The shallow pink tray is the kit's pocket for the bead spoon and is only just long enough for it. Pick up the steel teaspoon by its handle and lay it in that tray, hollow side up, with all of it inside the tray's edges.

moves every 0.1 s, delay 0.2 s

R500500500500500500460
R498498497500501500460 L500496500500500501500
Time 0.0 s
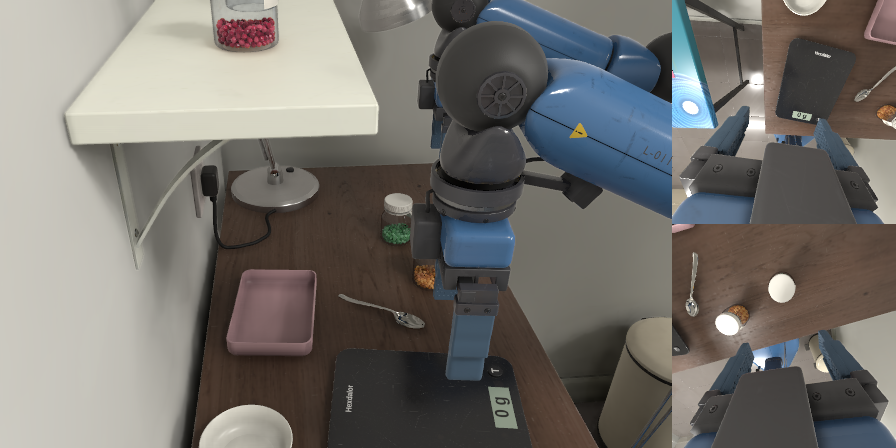C531 R543600462500600500506500600094e620561457 L526590352500600500506500600094e602555348

R496496492499502500460 L500490500500500503500
R491492483498504501500 L499482500500500506500
R484487474497507502500 L498476500500500510500
R480481468497510502460 L497473500501500512500
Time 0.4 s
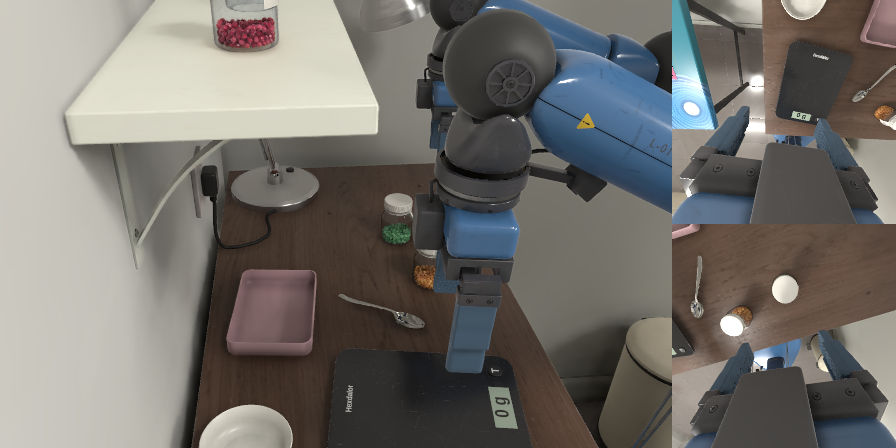C531 R541599459500600499508501600087e619561456 L525587352497600500506500600094e602555348

R478476464496512503460 L497473500501500512500
R477472463495513504473 L497474500500500512500
R478470464495514504500 L497474500500500512500
R479468465495515504500 L497474500500500512500
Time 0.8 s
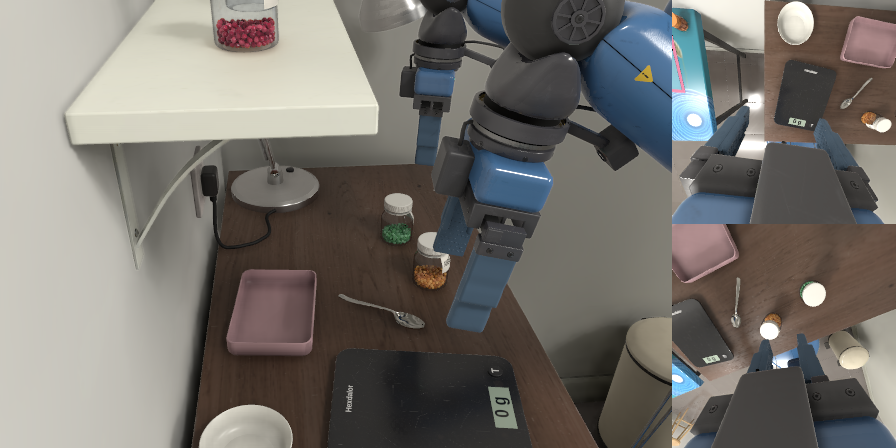C531 R532590445495600494524507597030e612557452 L524575352479598501506500600094e606557348

R479467467495515504500 L497473500500500513500
R479467468495514504500 L498472500501500512500
R480467469496512505500 L498472500501500511500
R483471473497510504500 L498477500500500509500
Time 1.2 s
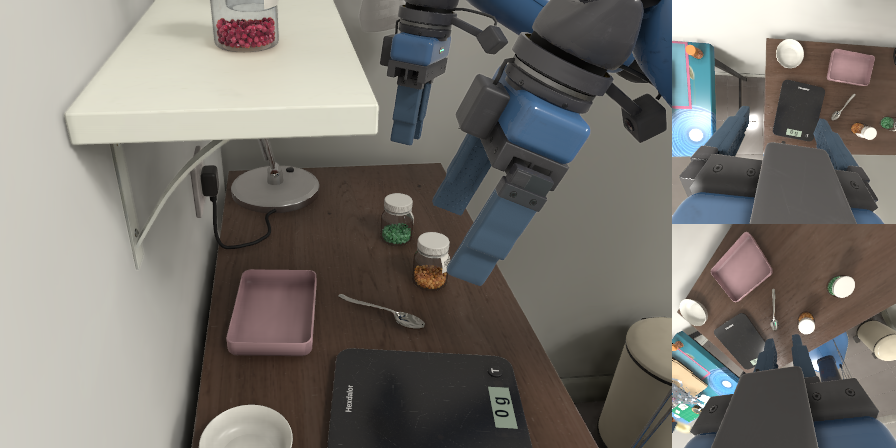C531 R522576430487599489544515588024e603551447 L523563352460592502506501600094e609559348

R486477478498508503500 L499484500500500505500
R490483484 L499492500500500502500
R494490490499502501500 L499497500500500501500
R497495495
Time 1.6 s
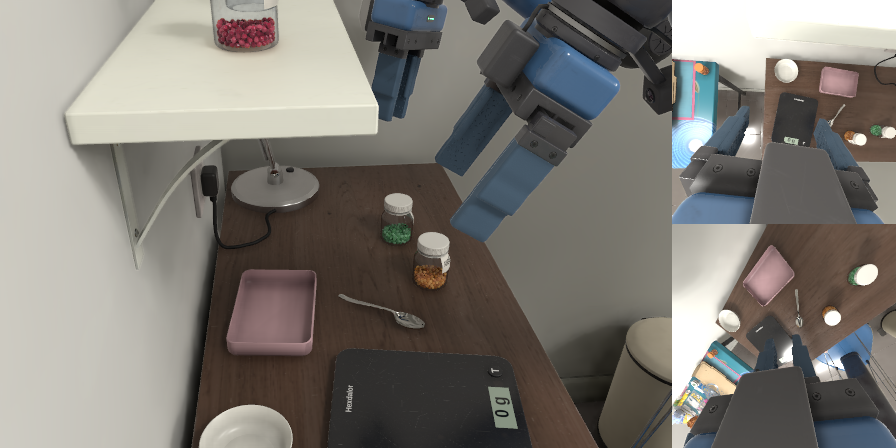C531 R515564418480597488555521581024e596544441 L522554352451587502505501600094e609559348

R499498499
hold
hold
hold
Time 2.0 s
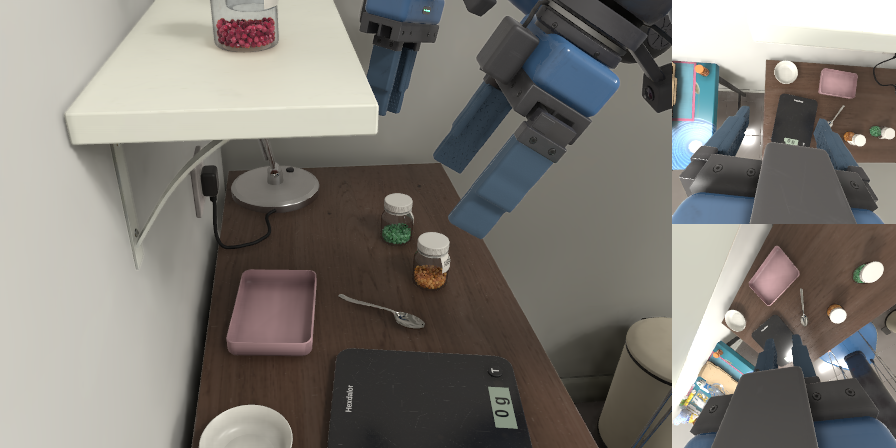C531 R513562417480597487556522580024e594542440 L522554352450587502505501600094e609559348

R500501500 L501501500
R500504500e500504500 L500504500e500505500
R501509500e499509500 L500508500e499509500
R501513500e499513500 L500513500e499514500
R500516500e499517500 L500516500e500517500
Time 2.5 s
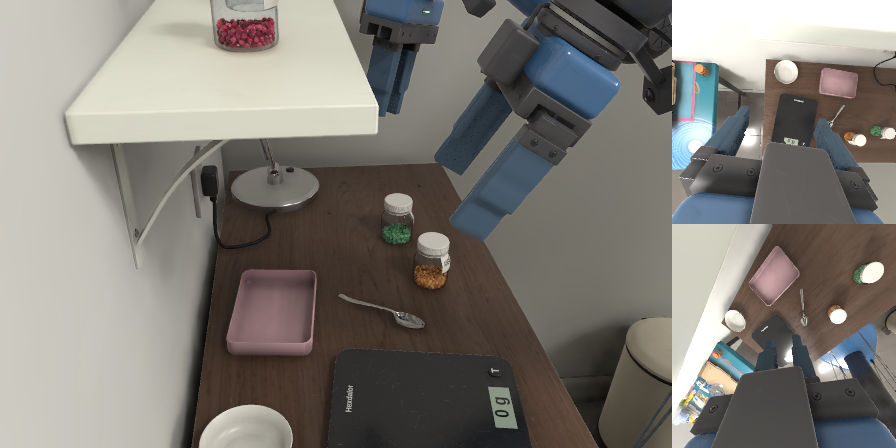C531 R513563417480597487556522580024e594543440 L522555352450587502505501600094e609560348

R500520500e500519500 L500520500e501520500
R500524500e501521500 L500524500e503521500
R500525500e501521500 L501525500e503522500
R501521500e500520500 L501521500e501521500
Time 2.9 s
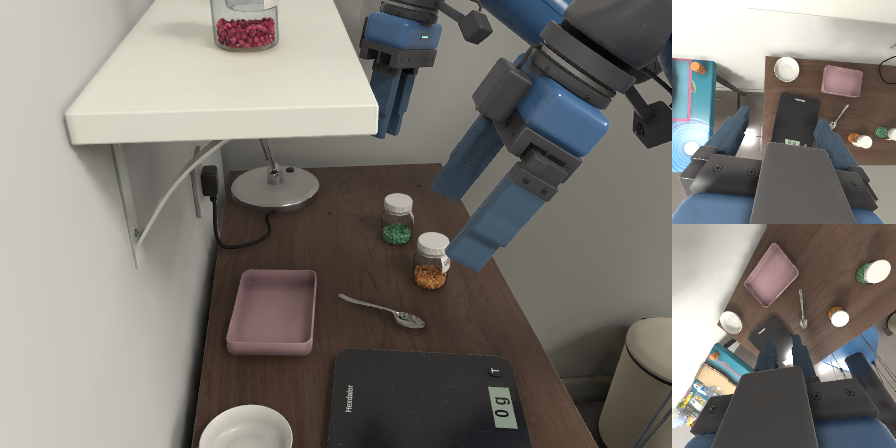C531 R513570417480597487556522580024e594550440 L522562352450587502505501600094e609567348

R501518500e499519500 L500518500e499520500
R500519500e499519500 L500518500e499520500
R500520500e499520500 L500520500e500520500
R500520500e500520500 L500520500e501520500
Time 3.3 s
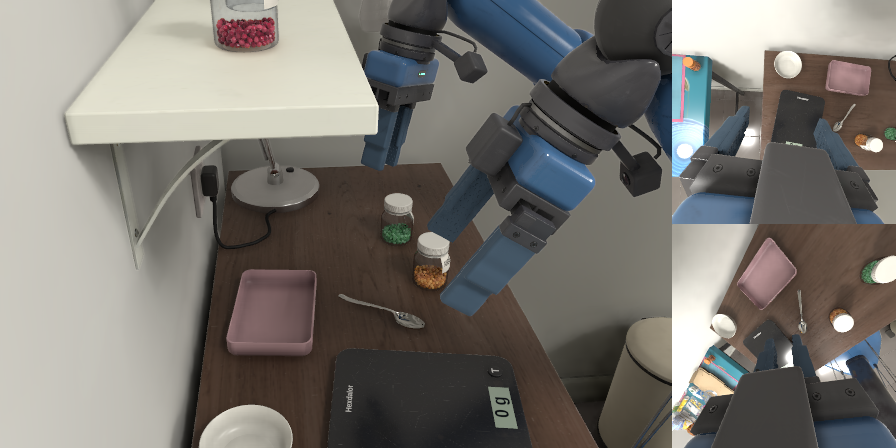C531 R513580417480597487556522580024e595559440 L522573352450587502505501600094e610576348

R500519500e500519500 L501519500e500520500
R501520500e500520500 L501520500e500520500
R501519500e499520500 L500520501e500520500
R500519500e499519500 L500519501e499520500
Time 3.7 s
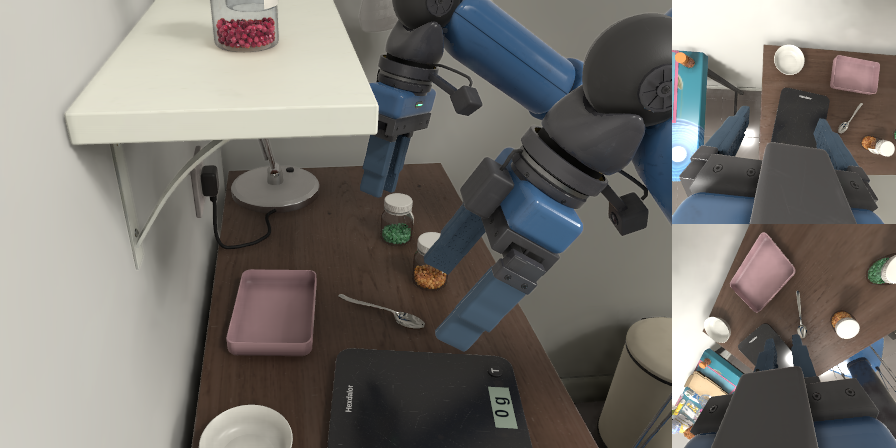C531 R513590417480597487556522580024e595568440 L522582352450587502505501600094e610585348

R500519500e499519500 L500519500e500520500
R500519500e500519500 L500519500e500520500
R500519500e499519500 L500519500e500520500
R500520500e500520500 L501519500e500520500
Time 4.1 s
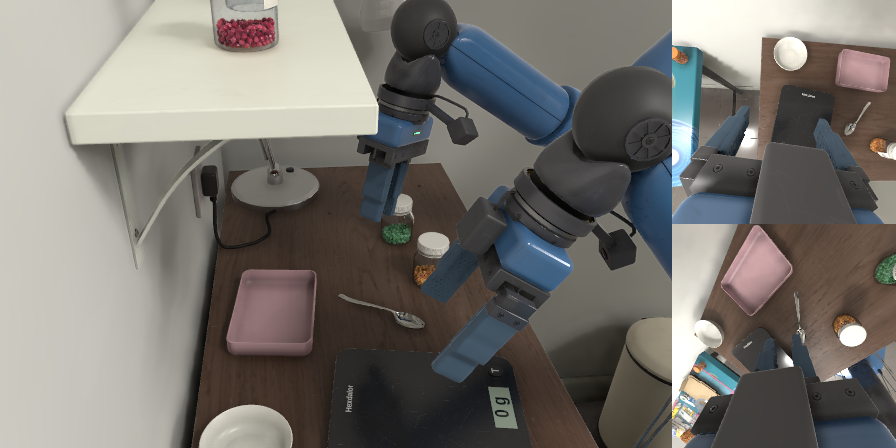C531 R513598417480597487556522580024e595577440 L522591352450587502505501600094e610594348

R501521500e500520500 L501520500e500520500
R501519500e500519500 L500519500e500520500
R500518500e499519500 L500519500e500519500
R500519500e499519500 L500519500e500520500
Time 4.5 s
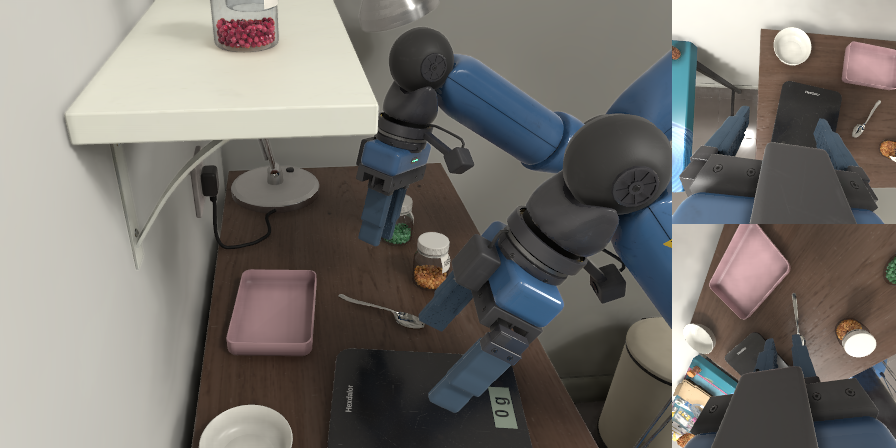C531 R513608417480597487556522580024e595586440 L522600352450587502505501600094e610603348

R500519500e499519500 L500519500e499520500
R501519500e499520500 L500519500e499520500
R501520500e500520500 L501520500e500521500
R500520500e500520500 L501520500e500521500
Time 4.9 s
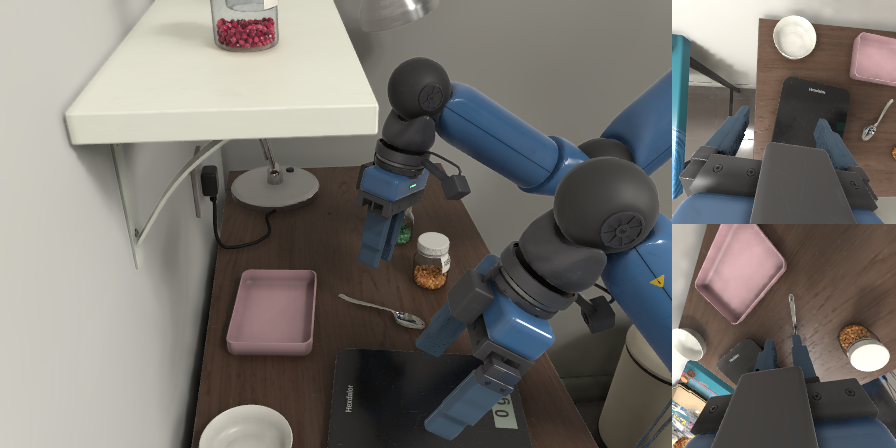C531 R513616417480597487556522580024e595595440 L522608352450587502505501600094e610612348

R500520500e499520500 L500520500e500520500
R500519500e499519500 L500519500e499520500
R500516500e498518500 L500516500e497519500
R500511500e498515499 L500511500e496515500
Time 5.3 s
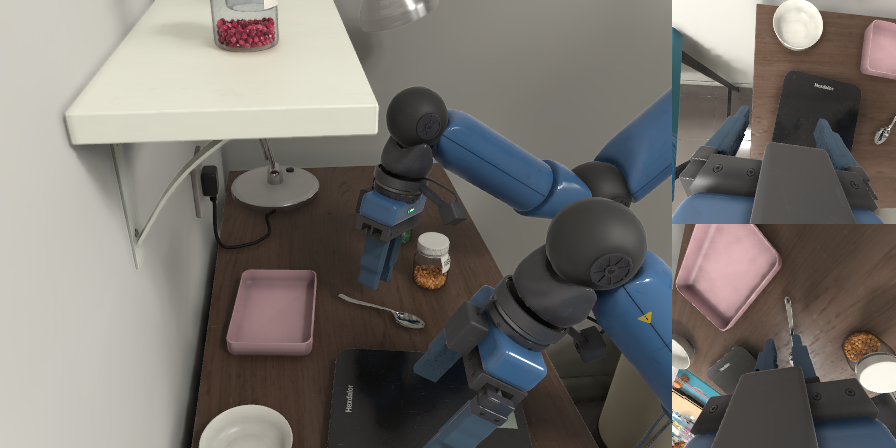C531 R513625417480597487556522580024e595604440 L522617352450587502505501600094e610621348

R501506500e499509500 L500506500e498509500
R501502500 Le500503500
hold
hold
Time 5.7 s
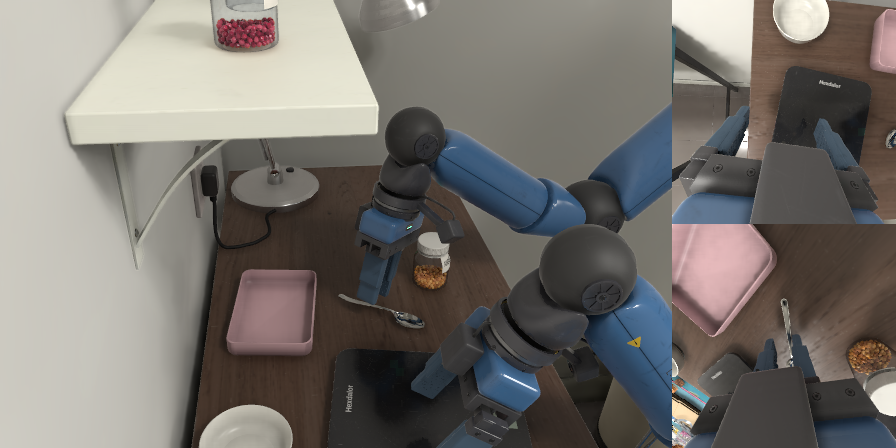C531 R513630417480597487556522580024e594611440 L522623352450587502505501600094e609627348

hold
L500501500
R500501500500500499496
R501503500501500498500
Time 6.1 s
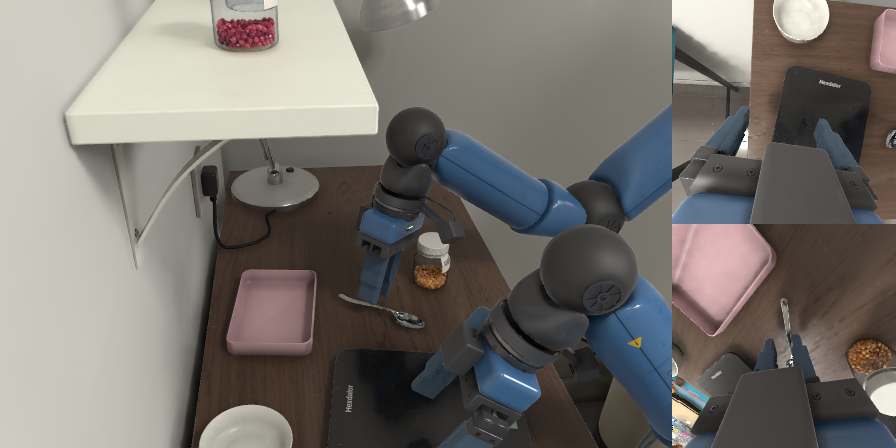C531 R513630417480597487556522580024e594611440 L522623352450587502505501600094e609627348

R502504500501499496500
R502506500502499494500
R502507501502500492500
R502508500502500493500
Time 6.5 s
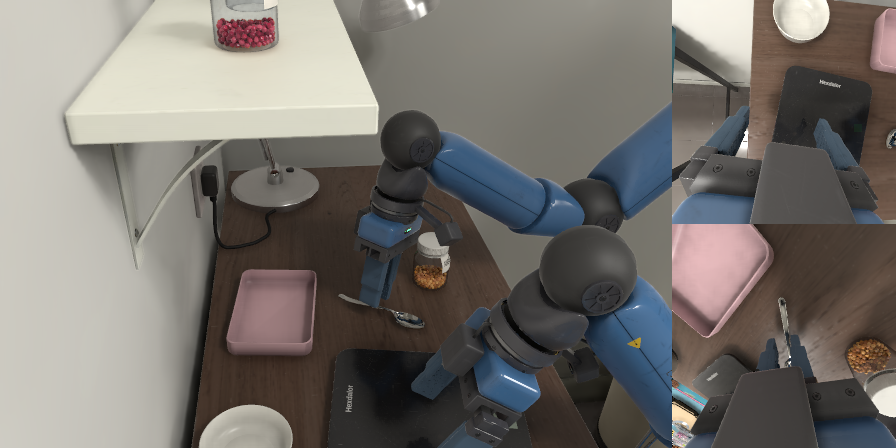C531 R514632417484598488556518581020e593610439 L522623352450587502505501600094e609627348

R501508500501500496500
R501507500501500498500
R501505501
R501503500
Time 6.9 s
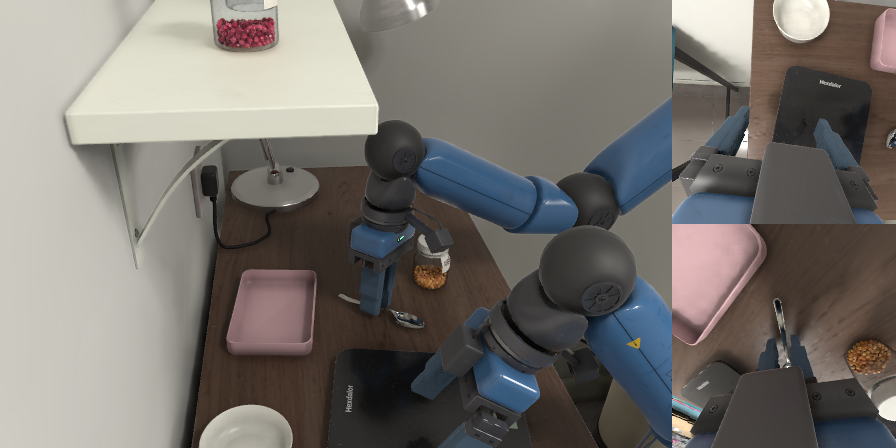C531 R514636417493599491558512581020e591607439 L522623352450587502505501600094e609627348

R500502500
R500501500
hold
R500500500500500500480
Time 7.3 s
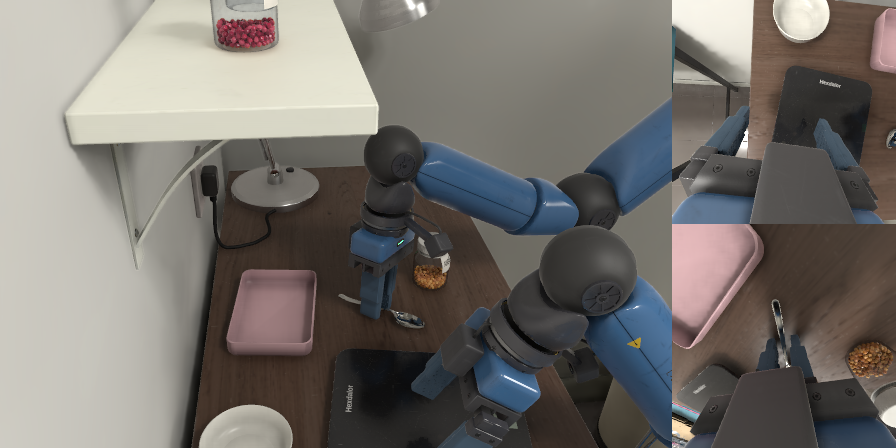C531 R514637417493599491558511581020e591607439 L522623352450587502505501600094e609627348

hold
hold
hold
hold
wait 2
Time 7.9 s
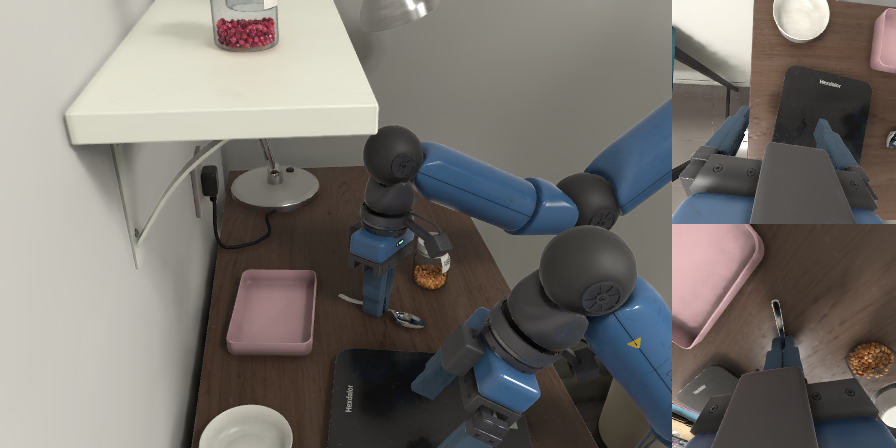C531 R514637417493599491558511581006e591607439 L522623352450587502505501600094e609627348

hold
R500494500
R499488500499501500500
R496482500499506501500
R493480499499511502500
R489480499499514501500
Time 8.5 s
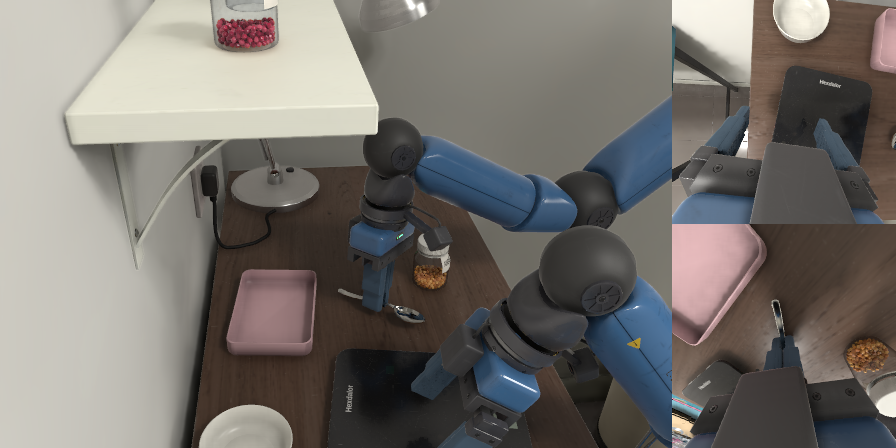C531 R514634417493599491559512580006e590606439 L522623352450587502505501600094e609627348

R486484499499516500500
R484488499498517501500
R483491499498517502500
R482494499499517502500
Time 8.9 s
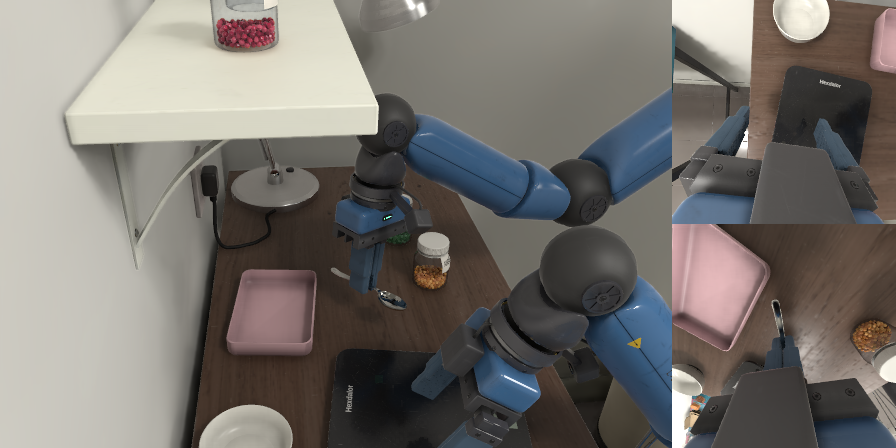C531 R508626416490599491575514564006e586601438 L522623352450587502505501600094e609627348

R482496499499517502500
R483497499499517502500
R482498500499517502500
R482499499500517503500
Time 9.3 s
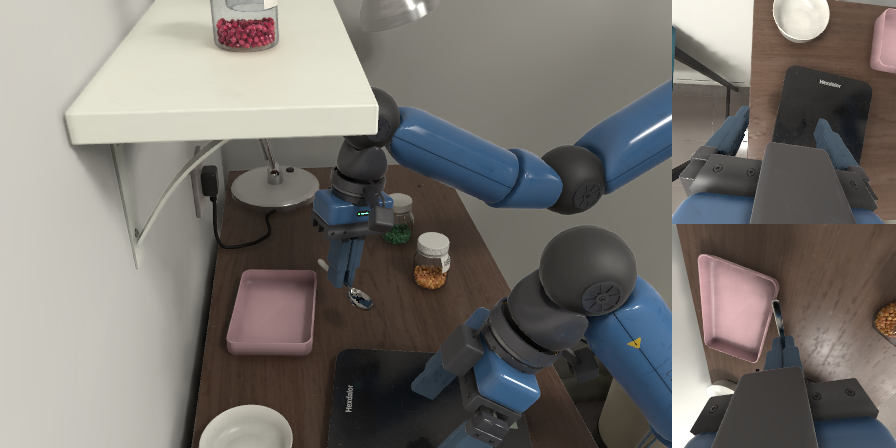C531 R500624416485599492589517542006e582595437 L522623352450587502505501600094e609627348

R482501499500517503500
R481501499499516502500
R481502500499515502500
R482503500500513502500
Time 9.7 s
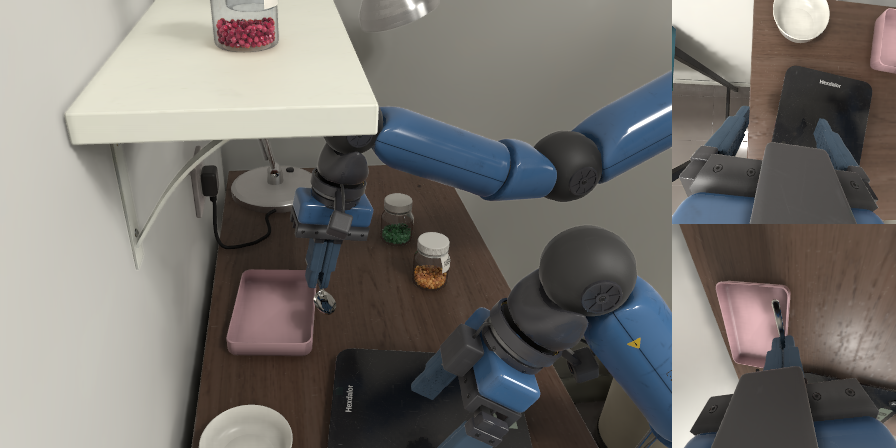C531 R492624416480598497597520517006e579589436 L522623352450587502505501600094e609627348

R485503500500511502500
R489501500500507501500
R492501500500503501500
hold
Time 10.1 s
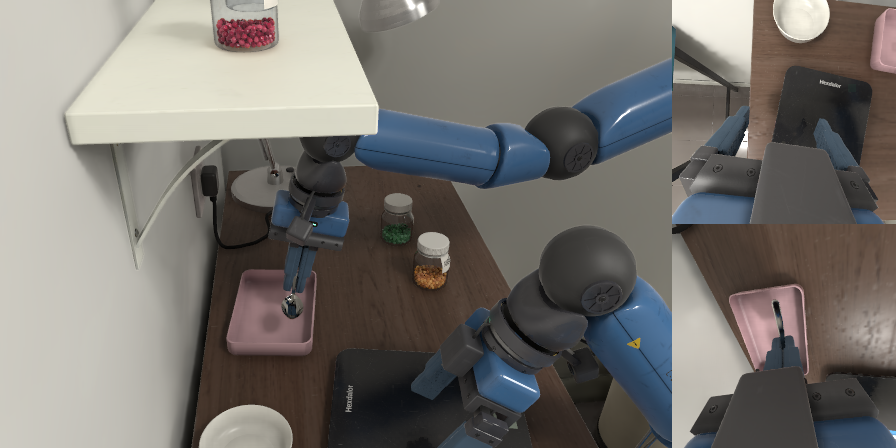C531 R485625416478598500598522499006e575580434 L522623352450587502505501600094e609627348

hold
R500500500500500500500
hold
hold
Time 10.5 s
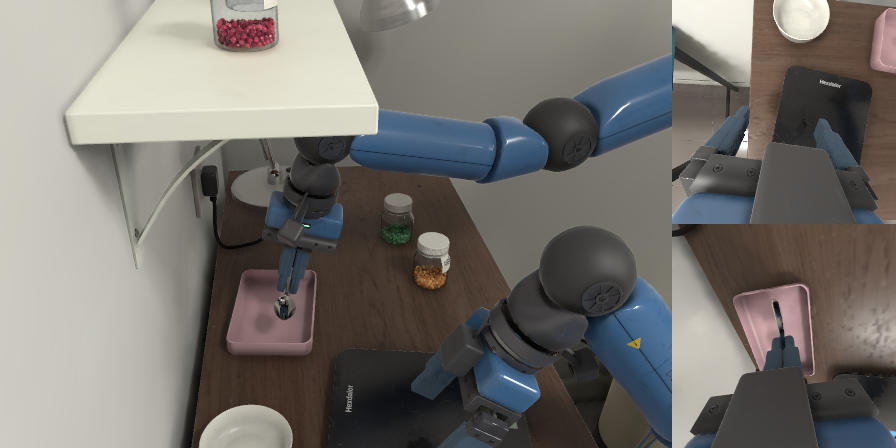C531 R483626416477597501597523497006e574577434 L522623352450587502505501600094e609627348

R501504499
R501510499
R501514499
R501516500
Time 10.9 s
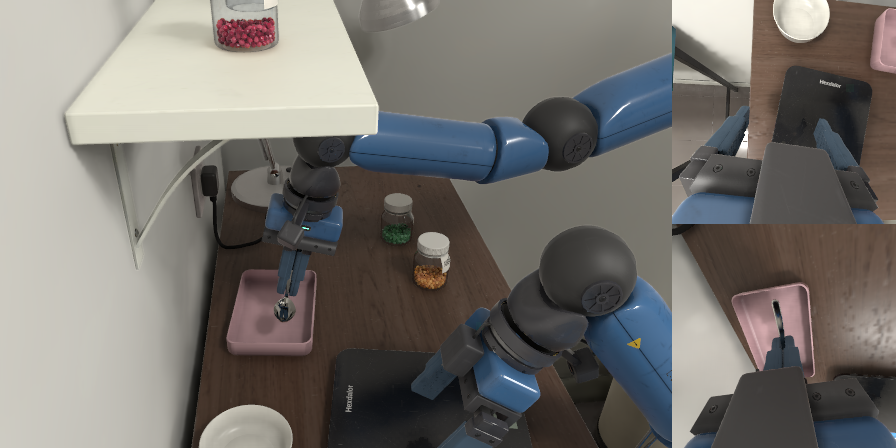C531 R483627416477597501597523497006e574577434 L522623352450587502505501600094e609627348

R501514500
R500511500
R500506500
R500504500
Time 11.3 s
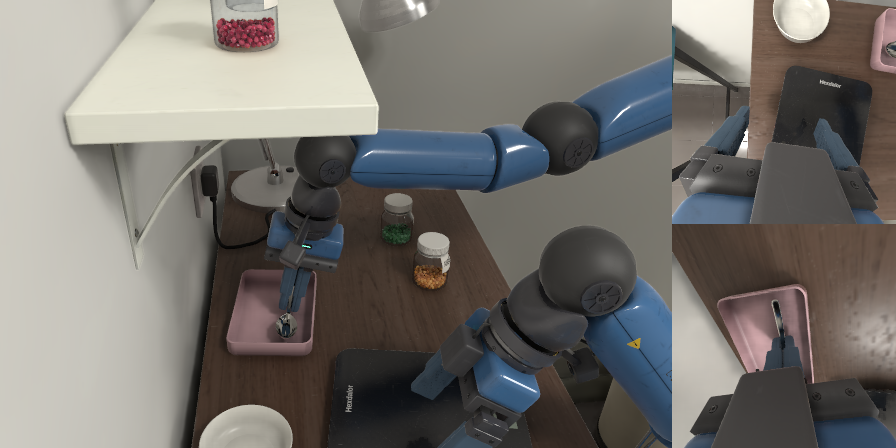C531 R483634416477597501597523497006e575578434 L522623352450587502505501600094e609627348

hold
hold
hold
hold
R501499500500500500510
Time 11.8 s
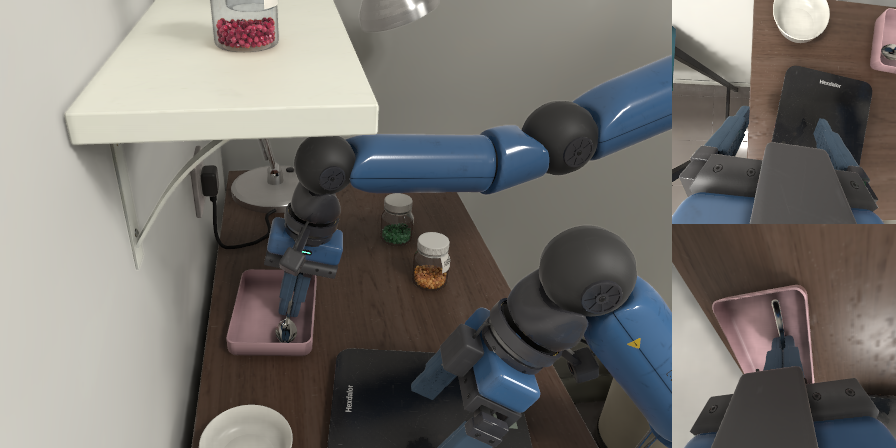C531 R483635416477597501597523497006e574578434 L522623352450587502505501600094e609627348

R501500500500500500508
R500500500
hold
hold
hold
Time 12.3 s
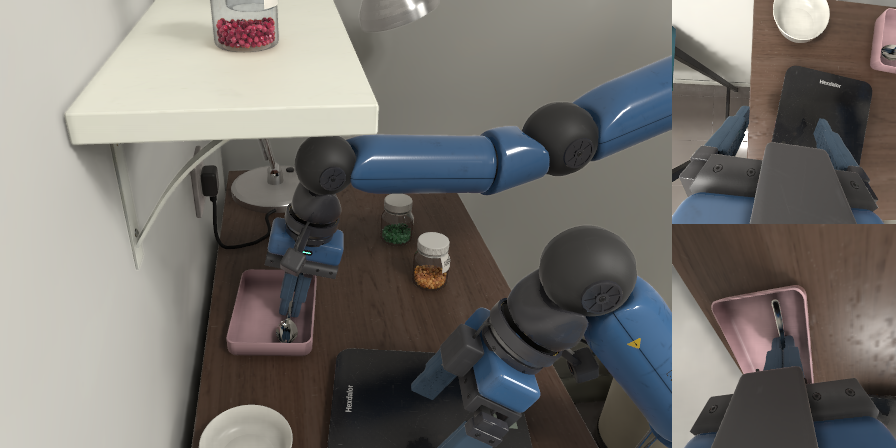C531 R484636416477597501597523497006e575578434 L522623352450587502505501600094e609627348

hold
hold
hold
hold
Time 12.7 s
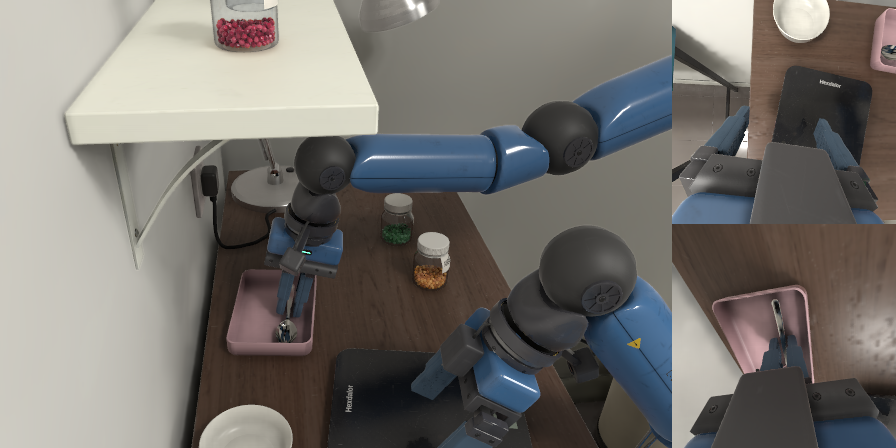C531 R483635416477597501597523497014e574578434 L522623352450587502505501600094e609627348

R500497500
R501493500
R501485500500500500510
R501477500
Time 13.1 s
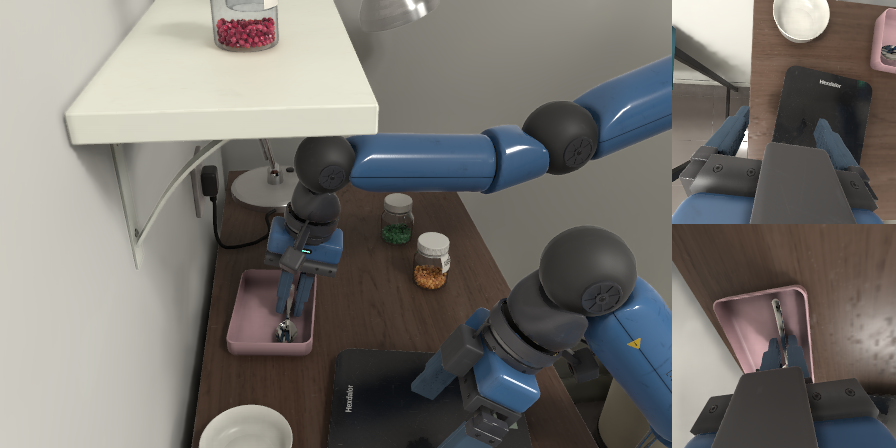C531 R483634416477597501597523497014e574578434 L522623352450587502505501600094e609627348

R505468501500500500540
R512463503500500500540
R518467504500500500540
R524479506500500499535
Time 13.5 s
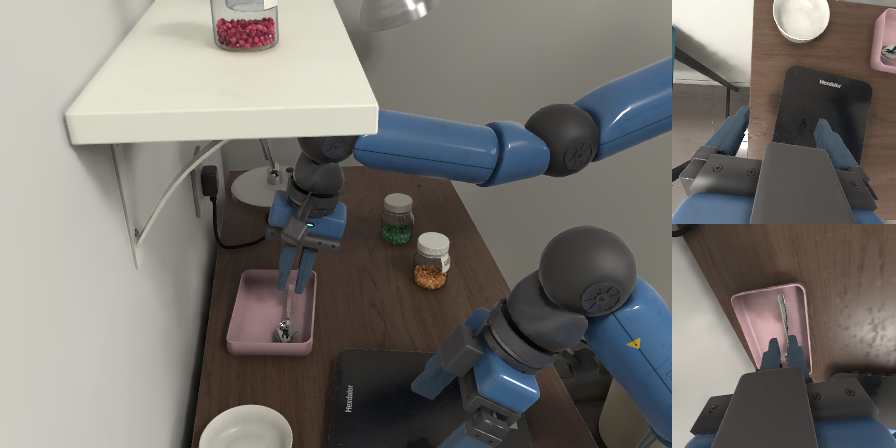C531 R485623416477597501597523497018e575579434 L522623352450587502505501600094e609627348

R523490506
R516497504
R509500502
hold
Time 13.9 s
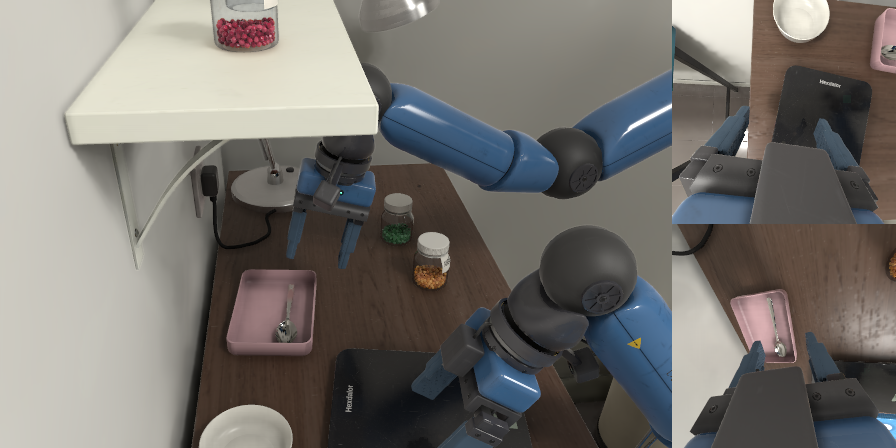C531 R494615418477597500597523497060e579588435 L522623352450587502505501600094e609627348

R501500500
hold
hold
hold
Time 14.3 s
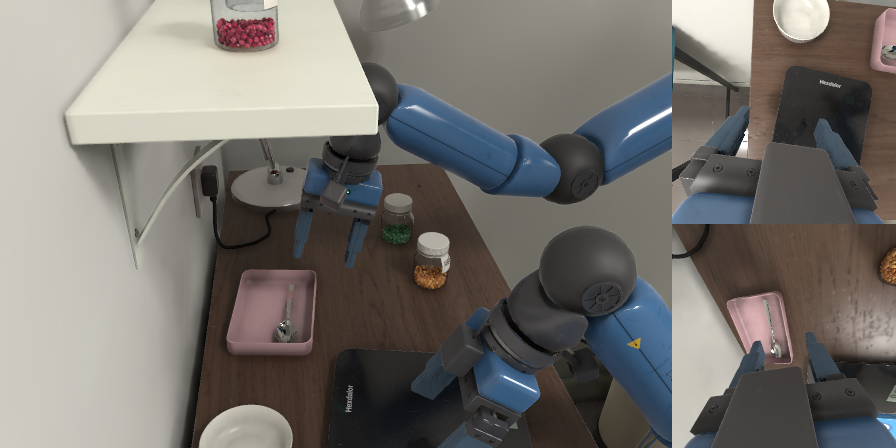C531 R496615418478598501597522497060e580590435 L522623352450587502505501600094e609627348

hold
hold
hold
hold
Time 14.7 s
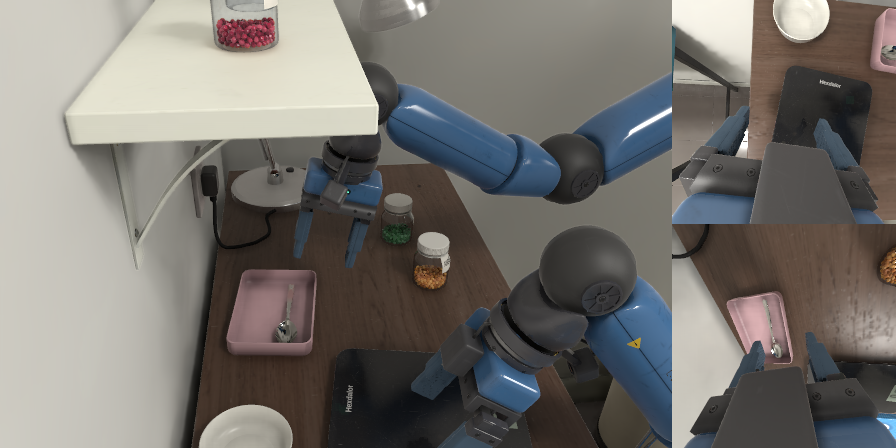C531 R496615418478598501597522497060e580590435 L522623352450587502505501600094e609627348

hold
hold
hold
hold
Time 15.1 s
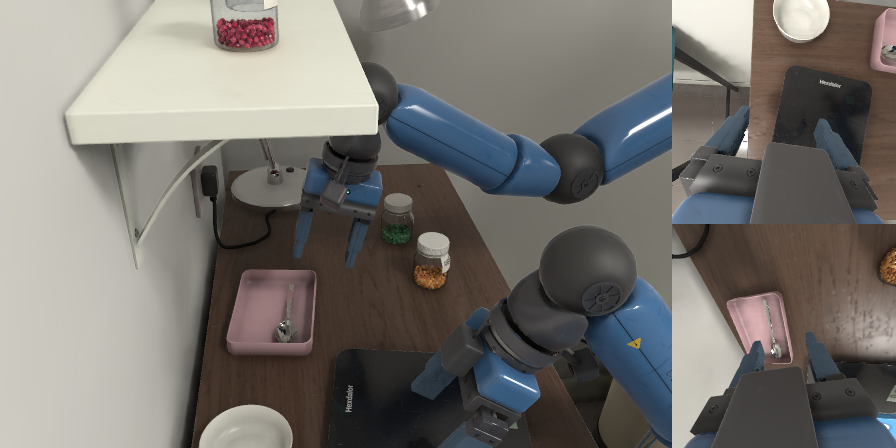C531 R496615418478598501597522497060e580590435 L522623352450587502505501600094e609627348

done
